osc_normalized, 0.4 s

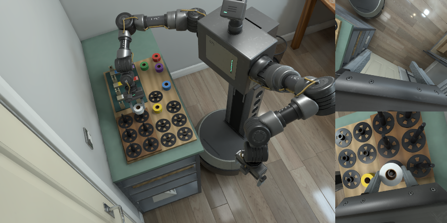R 553 -225 126, 13 40 -91, 94 -33 -1, 54. L 438 490 366, 0 0 -100, 0 100 0, 110. Base. Camera 834 691 1500, -24 -48 -84, -79 60 -12

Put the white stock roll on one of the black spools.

[0.002, -0.003, -0.285, 0.000, 0.000, 0.000, 0.08, 0.000, 0.000, 0.000, 0.000, 0.000, 0.000, -1.00, 0.000, 0.000, 0.000]
